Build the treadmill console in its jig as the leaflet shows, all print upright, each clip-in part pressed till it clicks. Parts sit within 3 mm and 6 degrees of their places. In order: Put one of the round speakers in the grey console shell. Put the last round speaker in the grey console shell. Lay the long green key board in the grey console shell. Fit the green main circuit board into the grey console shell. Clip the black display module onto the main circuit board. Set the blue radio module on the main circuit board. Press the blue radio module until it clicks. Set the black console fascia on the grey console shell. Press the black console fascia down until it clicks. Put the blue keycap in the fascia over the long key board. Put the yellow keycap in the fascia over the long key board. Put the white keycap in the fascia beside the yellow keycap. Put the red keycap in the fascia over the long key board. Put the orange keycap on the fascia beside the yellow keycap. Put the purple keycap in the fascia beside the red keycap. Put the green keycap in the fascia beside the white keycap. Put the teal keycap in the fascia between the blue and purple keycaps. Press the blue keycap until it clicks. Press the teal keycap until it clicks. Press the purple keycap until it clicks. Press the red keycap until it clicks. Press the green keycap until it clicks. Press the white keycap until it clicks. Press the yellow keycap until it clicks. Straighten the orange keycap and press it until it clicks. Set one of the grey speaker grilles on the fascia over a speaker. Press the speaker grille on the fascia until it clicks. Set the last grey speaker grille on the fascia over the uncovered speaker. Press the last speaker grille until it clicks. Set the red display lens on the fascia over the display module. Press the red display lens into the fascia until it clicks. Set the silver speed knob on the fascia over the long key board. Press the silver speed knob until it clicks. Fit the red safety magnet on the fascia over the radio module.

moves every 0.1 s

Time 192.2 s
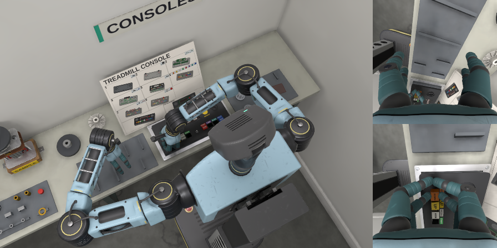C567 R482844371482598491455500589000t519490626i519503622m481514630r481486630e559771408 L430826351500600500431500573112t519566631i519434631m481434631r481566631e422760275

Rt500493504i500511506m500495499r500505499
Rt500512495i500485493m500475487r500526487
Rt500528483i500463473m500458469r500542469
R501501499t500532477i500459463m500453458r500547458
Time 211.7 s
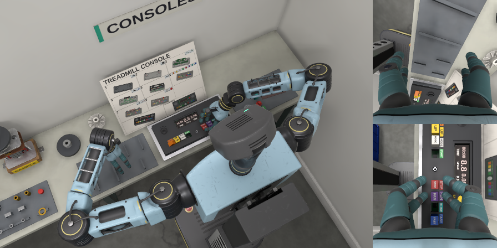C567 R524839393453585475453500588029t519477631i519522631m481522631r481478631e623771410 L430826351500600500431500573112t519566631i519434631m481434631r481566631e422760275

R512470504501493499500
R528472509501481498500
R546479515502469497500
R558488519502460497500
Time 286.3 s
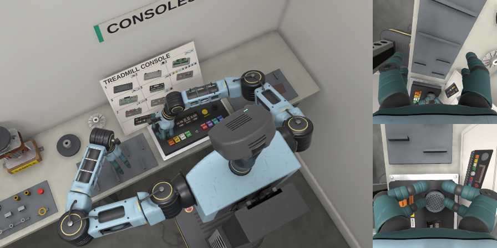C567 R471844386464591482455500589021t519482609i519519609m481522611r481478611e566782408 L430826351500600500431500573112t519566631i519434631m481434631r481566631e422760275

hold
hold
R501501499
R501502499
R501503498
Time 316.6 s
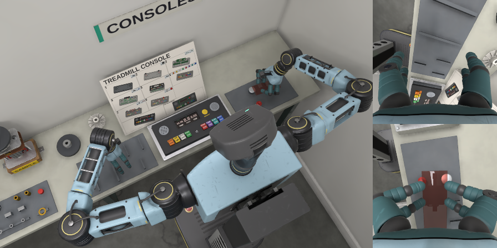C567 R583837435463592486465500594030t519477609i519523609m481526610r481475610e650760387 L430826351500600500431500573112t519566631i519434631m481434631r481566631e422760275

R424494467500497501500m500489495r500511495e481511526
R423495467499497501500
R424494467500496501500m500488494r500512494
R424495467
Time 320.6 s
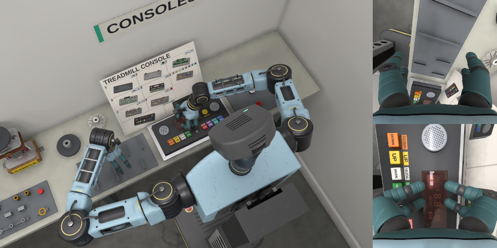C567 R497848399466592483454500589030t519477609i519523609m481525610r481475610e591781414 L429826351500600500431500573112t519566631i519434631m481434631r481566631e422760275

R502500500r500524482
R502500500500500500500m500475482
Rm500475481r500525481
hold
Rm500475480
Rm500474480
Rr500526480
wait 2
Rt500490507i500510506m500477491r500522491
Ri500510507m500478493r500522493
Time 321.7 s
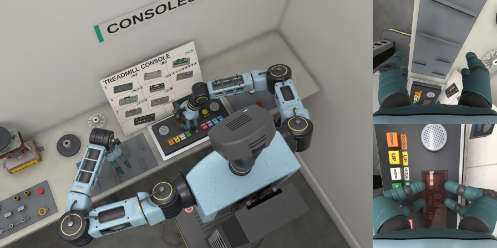C567 R497848399466592483455500589030t519477609i519523609m481525610r481475610e590781414 L429826351500600500431500573112t519566631i519434631m481434631r481566631e422760275

Rm500479495r500521495
Rm500480494r500520494
Rm500481494r500519494
Rm500482494r500517494
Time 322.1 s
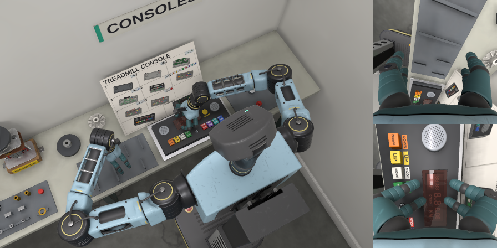C567 R497847399466593483455500589049t519468616i519532616m481525615r481475615e590781414 L430826351500600500431500573112t519566631i519434631m481434631r481566631e422760275

Rm500483494r500516494
Rm500485495r500515495
Rm500486495r500514495
Rm500488496r500513496
R500500499m500489496r500511496
R499493500m500490497r500510497
R498489500t500510493i500490493m500501499r500499499
Rm500505499r500495499
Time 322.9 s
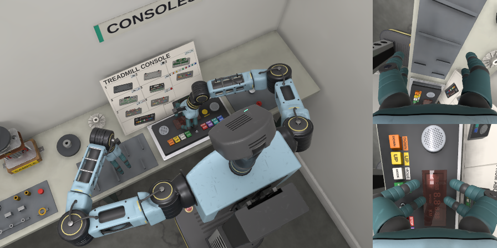C567 R497845399466593483455500589046t519469615i519531615m481525615r481475616e590780415 L429826351500600500431500573112t519566631i519434631m481434631r481566631e422760275

Rt500509494m500506499r500494499
Rt500507498i500492497m500506500
Ri500497499
Rt500502499i500496498m500496498r500504498
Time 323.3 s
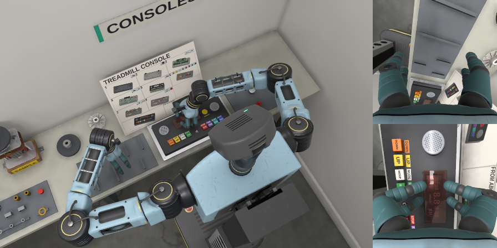C567 R496844399466592483455500589025t519480609i519521609m481530615r481469615e590780415 L430826351500600500431500573112t519566631i519434631m481434631r481566631e422760275

Rt500508495i500487492m500481490r500519490
Rt500501500i500498500m500492495r500508495
Ri500500501m500494496r500506496
Rm500499500r500501500
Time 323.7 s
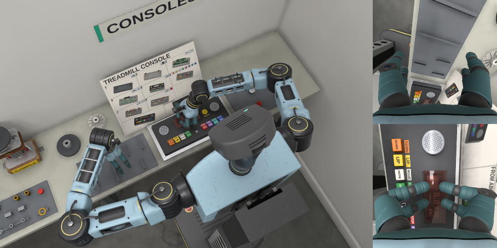C567 R496844399466592483455500589016t519483608i519516607m481520609r481480609e590780415 L430826351500600500431500573112t519566631i519434631m481434631r481566631e422760275

R501503499
R501510499i500501501
R501515499e497502499
R501516500e497504498
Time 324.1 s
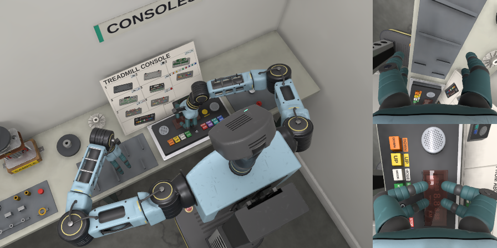C567 R496847399466592482455500589020t519482609i519518609m481518609r481482609e590781414 L430826351500600500431500573112t519566631i519434631m481434631r481566631e422760275

R501514500
R502516500
R502517500
Rm500500504r500501503
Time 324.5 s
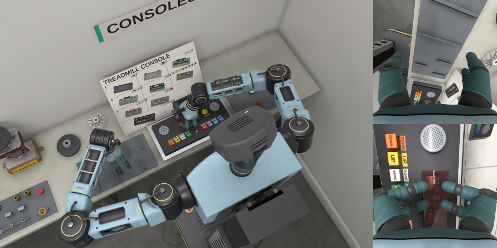C567 R496848399466593484454499589020t519482609i519518609m481518605r481481606e589781414 L430826350500600500431500573112t519566631i519434631m481434631r481566631e422760276

Rm500501506r500501504
Rr500502505
Rm500501508r500502506
hold
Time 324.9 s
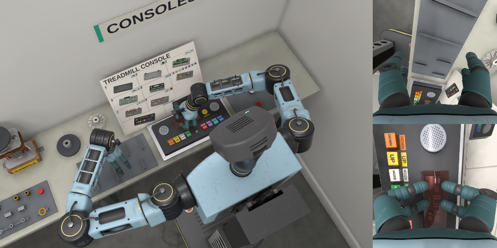C567 R496848399467593484454499589020t519482609i519518609m481518605r481481606e588780414 L430826350500600500431500573112t519566631i519434631m481434631r481566631e422760276

R503508501m500501509r500502507
R503495501m500501509
R505480502r500502506
R510465505m500501506
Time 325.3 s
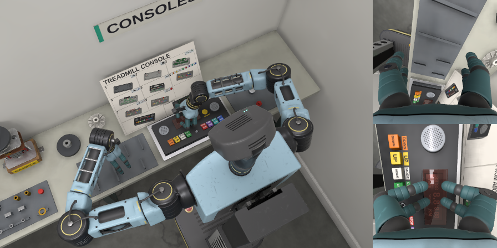C567 R497845400467593483455500589020t519482609i519518609m481519613r481483613e590780415 L429826351500600500431500573112t519566631i519434631m481434631r481566631e422760276

R525460512m500500501r500500499
R546472522m500499496r500499497e547482502
R563486532m500499495r500499496e561484496
R573496538e567486489
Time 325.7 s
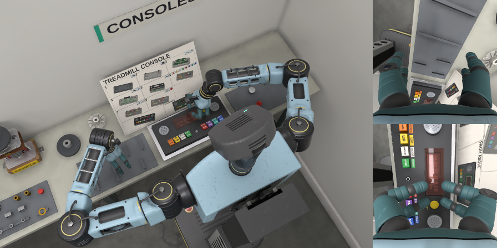C567 R512835408466592483455499589020t519482609i519518609m481518611r481483610e604774416 L430826351500600500431500573112t519566631i519434631m481434631r481566631e422760275

R576500540t500491502i500509502m500509499r500491500e566487483
R577501540m500509501e561487478
R577501540e555487475
R577501540r500496501e548485474
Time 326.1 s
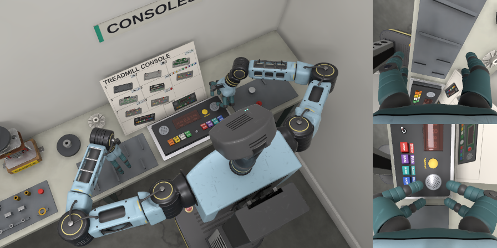C567 R538835421465592483455500589036t519474611i519526611m481526611r481475610e626769408 L430826351500600500431500573112t519566631i519434631m481434631r481566631e422760275

R576501540i500501500e541486474
R575501539
R569504536
R560509531
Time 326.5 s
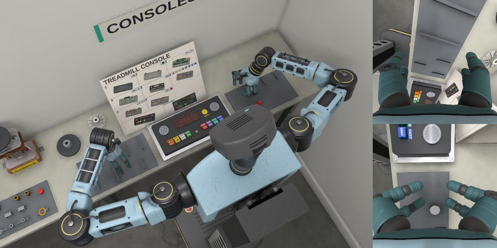C567 R563836435465592483455500589037t519474611i519527611m481526611r481474611e640765399 L430826351500600500431500573112t519566631i519434631m481434631r481566631e422760275

R545518523501499498500
R528527514
R513530507
R505526502
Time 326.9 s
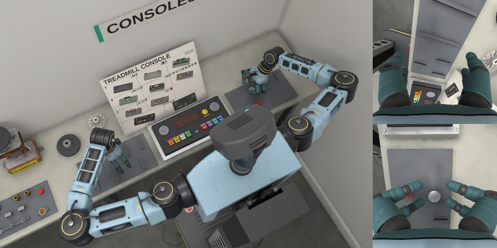C567 R573845440467593483454500589037t519474611i519527611m481526611r481474611e641766398 L430826351500600500431500573112t519566631i519434631m481434631r481566631e422760275

R501517499
R501508498
hold
hold
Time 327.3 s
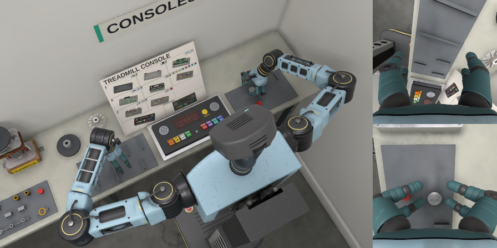C567 R573848440467593483454500589037t519474611i519527611m481526611r481474611e640767398 L430826351500600500431500573112t519566631i519434631m481434631r481566631e422760275

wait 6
R499500499
hold
hold
hold
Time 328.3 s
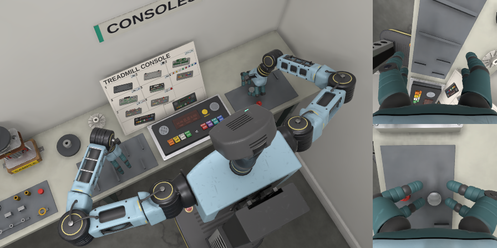C567 R573849440467593483454500589037t519474611i519527611m481526611r481474611e640767398 L430826351500600500431500573112t519566631i519434631m481434631r481566631e422760275

R500506499
R500513499500501501500
R500517499
R500516500
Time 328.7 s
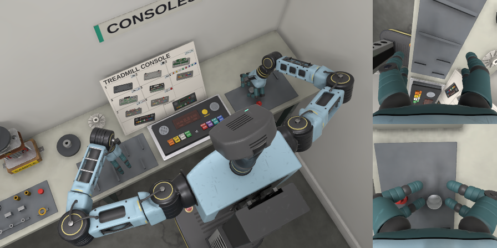C567 R573853440466593483455500589037t519474611i519527611m481526611r481474611e639768399 L430826351500600500431500573112t519566631i519434631m481434631r481566631e422760275

R500511499500500500500
Rt500503498i500497498m500497498r500503498
hold
Rt500503498i500497498
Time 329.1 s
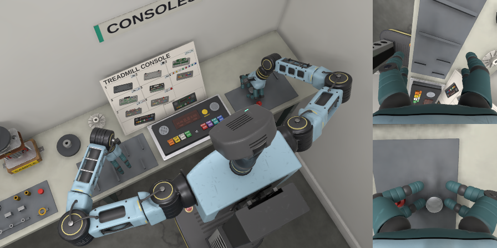C567 R573855440466593483455500589033t519476609i519524609m481524610r481476610e638770399 L430826351500600500431500573112t519566631i519434631m481434631r481566631e422760275

Rt500504499i500496499m500497499r500503499
Rt500502499i500497498m500497498r500503498
Rt500506497i500491495m500491495r500509495
R500497500t500502499i500497498m500496498r500504498
R500485500t500505498i500492497m500491496r500509496
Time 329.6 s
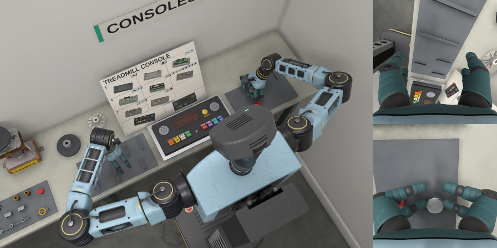C567 R573855440466593483455500589022t519481607i519518606m481521608r481479608e638769399 L430826351500600500431500573112t519566631i519434631m481434631r481566631e422760275

R500471499t500498502i500503503m500500501r500500501
R496458496
R490453490m500500501r500500501
R473460476m500499501
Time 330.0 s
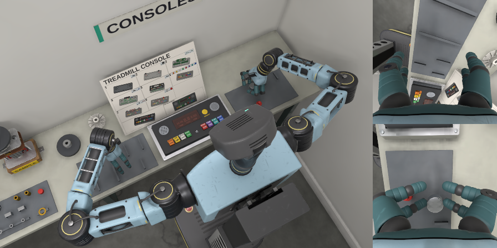C567 R571843439466593484455499589025t519479609i519520608m481522609r481478609e641766397 L430826351500600500431500573112t519566631i519434631m481434631r481566631e422760275

R456472461m500498500
R443482450r500502500e487501512
R437487445e480503518
R435489444m500498499
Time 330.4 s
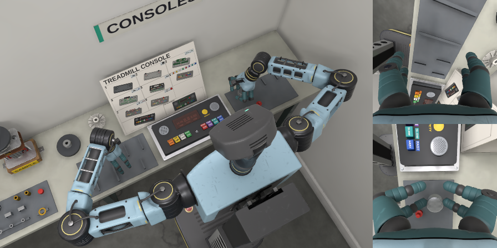C567 R557835426467593484455500589026t519479609i519521609m481522610r481478610e639765400 L430826351500600500431500573112t519566631i519434631m481434631r481566631e422760275

R435490443m500497499
R435490443r500502499
R435490443r500503499
R436490444
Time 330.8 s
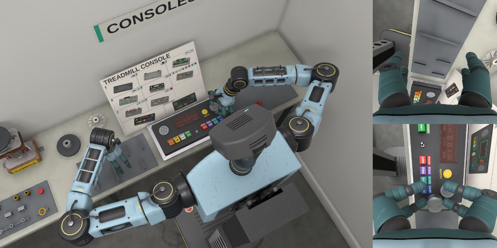C567 R531831405467593483455500589026t519479609i519521609m481522610r481478610e625769409 L430826351500600500431500573112t519566631i519434631m481434631r481566631e422760275

R439491447m500497498r500503498e436510522
R447498453
R457508461r500503498
R472521474
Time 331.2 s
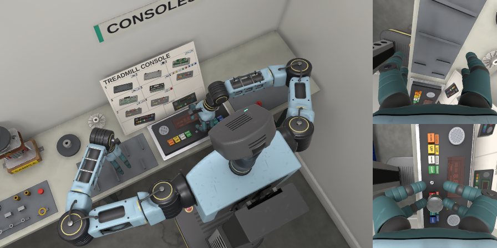C567 R511830388467593483455500589026t519479609i519521609m481521610r481478610e604773416 L429826351500600500431500573112t519566631i519434631m481434631r481566631e422760275

R485530486
R495530495m500497498
R500524498r500504498
R501514500
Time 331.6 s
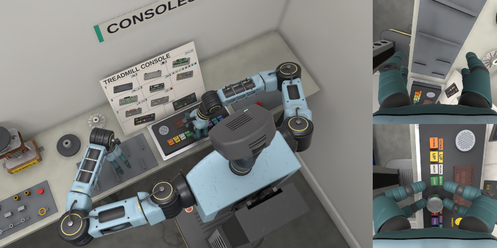C567 R507840385467593483455500589026t519479609i519521609m481521609r481478610e598779415 L430826351500600500431500573112t519566631i519434631m481434631r481566631e422760275

hold
hold
Rr500504498
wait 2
Rm500496498
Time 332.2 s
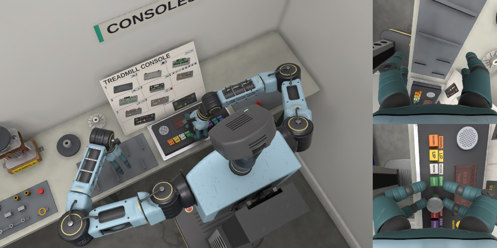C567 R507841385466593483455500589026t519479609i519521609m481521609r481479609e599779415 L430826351500600500431500573112t519566631i519434631m481434631r481566631e422760275

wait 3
Rr500504497
R502499500
hold
Rr500504498
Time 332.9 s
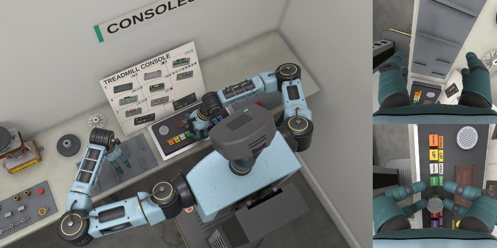C567 R507841385466593483455500589026t519479609i519521609m481521609r481479609e599779415 L430826351500600500431500573112t519566631i519434631m481434631r481566631e422760275

hold
hold
R504489501 L513501508500501500500t500488500i500511500m500511500r500488500
R509480503m500495498 L525503517500503500500m500512500
R525479512e527484501 L536504525500504500500t500489500i500511500r500488500
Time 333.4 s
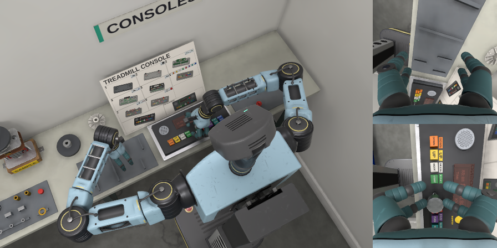C567 R509837386466593483455500589026t519479609i519521609m481521609r481479609e600778415 L434827354500600500433500574096t519556632i519443632m481443632r481556631e421761278

R542486522r500505499e545482496 L540505529500504500500t500490499i500510499m500510499r500489499
R557493530 L542505530500504500500t500489499i500510499m500510499r500489499
R564496532 L542505529501504500500t500489496i500511498m500511497r500489495
R567497533 L542505529501505500500t500487487i500511490m500512490r500487488
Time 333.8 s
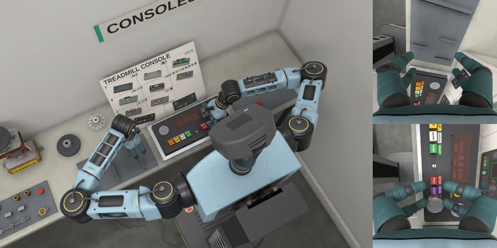C567 R528834396466592483455499589026t519479609i519521609m481521609r481479610e619772411 L449829365500600500436500577072t519543629i519455630m481455630r481544629e419767292

R566498533 L541505528501505500500t500484482i500515485m500515484r500483482
R560498530 L541505529500505500500t500486484i500515483m500515483r500485484
R550499525 L541505529500504500500t500490489i500513486m500512487r500489488
R532499516 L541506529500504500500t500491494i500509490m500509491r500491493
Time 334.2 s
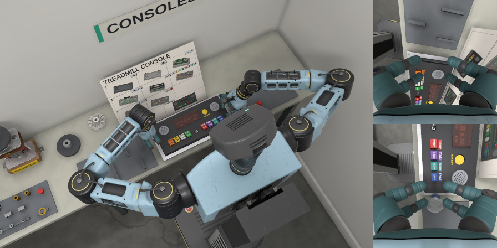C567 R547834405466592483455499589026t519479609i519521609m481521609r481479610e638766400 L463831375500600499441500581039t519527611i519471613m481471613r481527612e421772309

R516500508 L540506529501504500500t500491497i500509494m500509495r500492496e515509546
L540506529501505500500t500497499i500509497m500509497r500492498
L540505528501505499500t500496500i500503499m500505499r500498499
Rr500505497 L541505528501505499500i500505499m500505499r500496499
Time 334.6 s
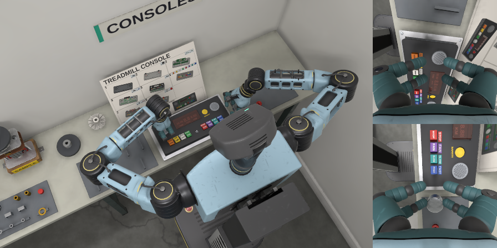C567 R550834407466593483455500589026t519479609i519521609m481521609r481479610e641765398 L477833385500600499446501584025t519520609i519479609m481479610r481521609e427776325

L540505528501504500500t500496498i500505497m500505497r500495497
Rm500495497 L540505529501504500500t500498500i500503500m500502500r500497500
L540505529501504500500t500496498i500505497m500506497r500495497
L540507528501505499500t500500501i500500501m500499501r500501501
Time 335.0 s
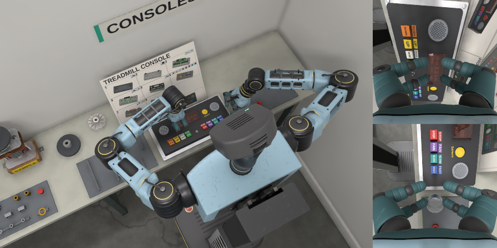C567 R550834407466593483455500589026t519479609i519521609m481521609r481479609e641765398 L491835396500600499450500587017t519516608i519483608m481484608r481516608e437778339

L538511526501504500500m500499501r500501501
L528518519501503500500
L518525512501502500500
L508524505
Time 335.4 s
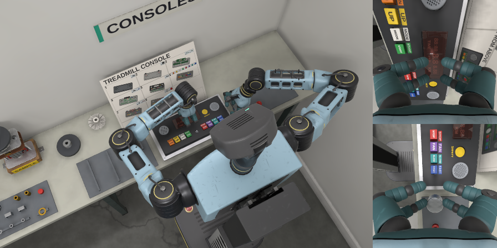C567 R550834407466593483455500589026t519479609i519521609m481521609r481479609e641765398 L501840402499600499453500588019t519518609i519482609m481482609r481518609e448781347

L502520501
L499511499
hold
hold
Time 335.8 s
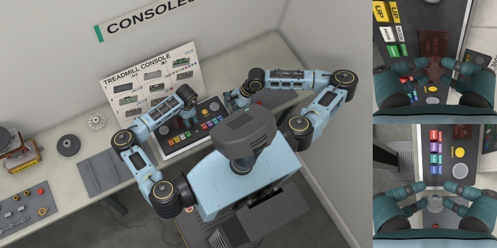C567 R550834407466593483455500589026t519479609i519521609m481521609r481479609e641765398 L501846403500600500453500589019t519518609i519482609m481482609r481518609e449783347

hold
hold
Rm500494498
Rr500505497
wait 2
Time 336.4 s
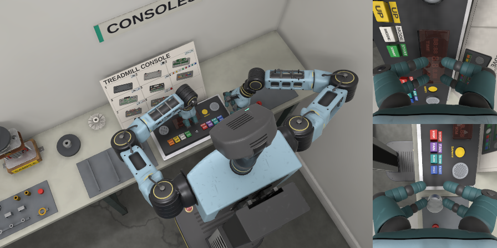C567 R550834407466593483455500589026t519479609i519521609m481521609r481479609e641765398 L501846403500600500453500589019t519518609i519482609m481482609r481518609e449783347

hold
Rm500495497
R499499498
R498499498
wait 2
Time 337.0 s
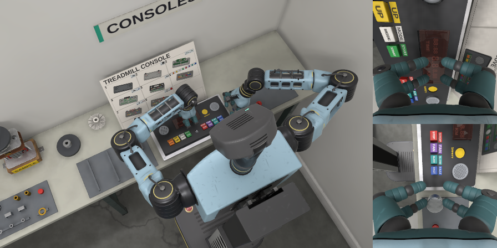C567 R549834407466593483455500589026t519479609i519521609m481521609r481479609e640765398 L501846403500600500453500589019t519518609i519482609m481482609r481518609e449783347

hold
L500504498
Rr500505496 L500508498
Rm500495496 L500512497
L500512497
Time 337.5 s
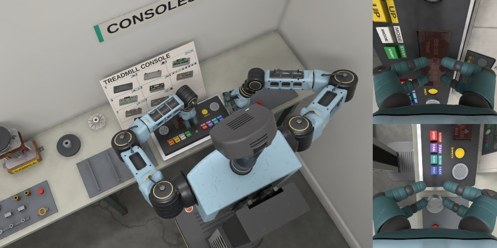C567 R549834407466593483455500589026t519479609i519521609m481521609r481479608e640765398 L501848402500600500453500588019t519518609i519482609m481482609r481518609e449784347

Rr500505497
hold
R500500499r500505498 L500502498
Rm500495498 L501502498
L502502497t500501500
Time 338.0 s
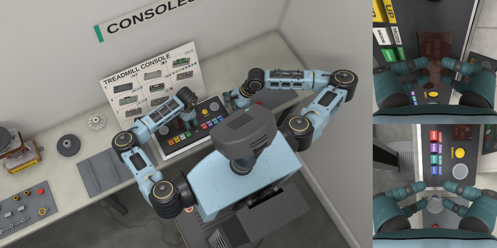C567 R549834407466593483455500589026t519479609i519521609m481521608r481479608e640765398 L501849402500600500453500589019t519518609i519482609m481482609r481518609e449785347

Rr500505498 L503502497
L503502497500499500500
L503502497
Rm500494498r500505499 Li500499501
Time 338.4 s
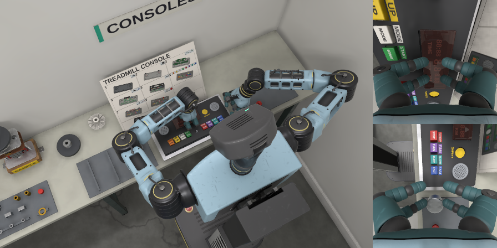C567 R550834407466593483455500589026t519479609i519521609m481521609r481479608e640765398 L502849402500600500453500588019t519518609i519483609m481483609r481518608e449785347

Lt500500501r500501501
Lm500498501
Rm500495498r500506498
hold
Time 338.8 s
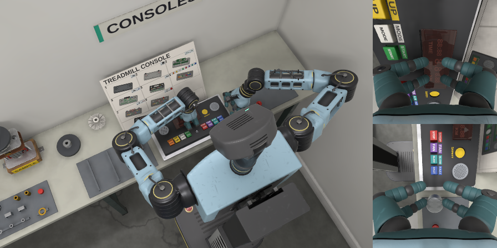C567 R550834407466593483455500589026t519479609i519521609m481521609r481478610e640765398 L502849401500600500453500588019t519518609i519483609m481483608r481518609e450785347

Rm500495498 Li500498501
Lt500500501m500498502r500501502
Rr500506497
hold
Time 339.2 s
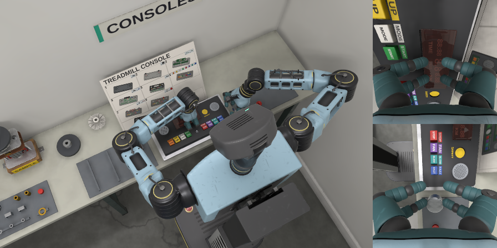C567 R549834407466593483455500589026t519479609i519521609m481521609r481479610e640765398 L502849401500600500453500588020t519518609i519482609m481482609r481517609e450785347

Lt500500501
Li500499501
L500501498m500498502r500502502
L499498499
Rr500506496 L497494499500501500500t500507501i500493501m500491501r500508501
L497494500t500511502i500491501m500487502r500512502
Lt500508501i500493501m500492501r500509501
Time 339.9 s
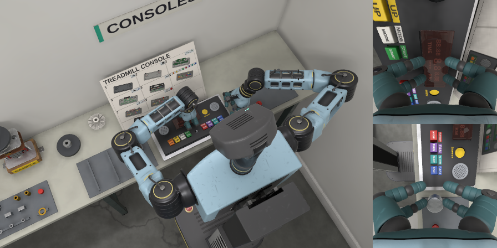C567 R550834407466593483455500589026t519479609i519521609m481521610r481479609e640765398 L502848402500600500453500588033t519525611i519476610m481474611r481525611e449784347

L499498499m500497500r500504500
hold
Rm500495497 L500503499
L499507499r500499500
L500507499r500499500
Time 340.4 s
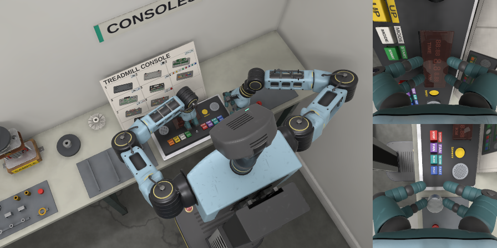C567 R550834407466593483455500589026t519479609i519521609m481521610r481479609e640765398 L502849402499600500453500588037t519527611i519474611m481474611r481526611e449784347

L500504499r500500501
Lr500501500
L501503498r500501501
L502503497
Lt500501501
